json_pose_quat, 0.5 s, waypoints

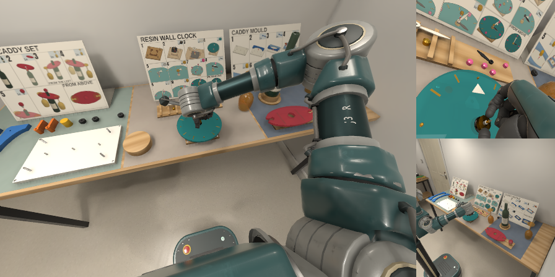R 548 -86 43, 0 0 -100, 89 -46 0, 7, tips 17 31 105, 18 62 107, 7 43 71, -10 40 63, -21 39 58. Base. Head -14 53. Camera 125 -20 492, 59 -14 -80, -24 -97 0
{"arm": {"position": [0.548, -0.086, 0.043], "rotation": [0.001, 0.854, 0.521, -0.001], "gripper": 0.007, "thumb": [0.017, 0.031, 0.105], "index": [0.018, 0.062, 0.107], "middle": [0.007, 0.043, 0.071], "ring": [-0.010, 0.040, 0.063], "little": [-0.021, 0.039, 0.058]}, "base": [0.000, 0.000, 0.000], "head": [-0.240, 0.921]}

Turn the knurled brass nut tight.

{"arm": {"position": [0.546, -0.084, 0.042], "rotation": [0.000, 1.000, -0.024, -0.003], "gripper": 0.000, "thumb": [0.019, 0.037, 0.104], "index": [0.019, 0.057, 0.105], "middle": [0.007, 0.044, 0.069], "ring": [-0.010, 0.041, 0.061], "little": [-0.021, 0.040, 0.056]}, "head": [-0.238, 0.920]}
